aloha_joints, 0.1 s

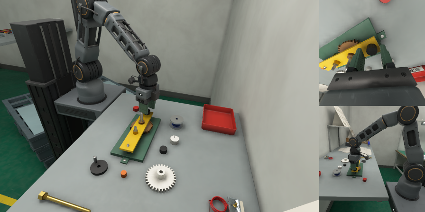R joints 21 14 114 0 53 -4, 431 -142 74, -1 0 -100, 29 96 0, 42. Torso joints 479. Base. Camera 621 -750 482, -19 83 -53, 97 25 5
[0.364, 0.241, 1.986, -0.006, 0.921, -0.063, 0.45, 0.479, 0.000, 0.000, 0.000]

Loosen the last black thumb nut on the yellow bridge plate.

[0.363, 0.258, 2.001, -0.007, 0.886, -0.055, 0.45, 0.479, 0.000, 0.000, 0.000]
